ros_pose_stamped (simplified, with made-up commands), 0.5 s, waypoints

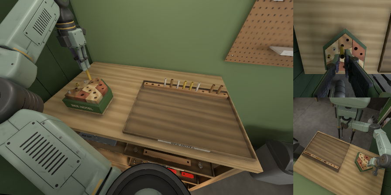R 698 312 195, -1 -1 -100, -19 -98 1, 11. Base. Head 2 45. Camera 237 3 451, 71 2 -70, 3 -100 0
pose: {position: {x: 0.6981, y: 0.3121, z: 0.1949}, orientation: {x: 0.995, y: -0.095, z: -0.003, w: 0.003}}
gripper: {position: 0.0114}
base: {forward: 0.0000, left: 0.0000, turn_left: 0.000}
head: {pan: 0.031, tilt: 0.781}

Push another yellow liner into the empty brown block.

pose: {position: {x: 0.7010, y: 0.3108, z: 0.1692}, orientation: {x: 0.995, y: -0.095, z: -0.002, w: 0.008}}
gripper: {position: 0.0088}
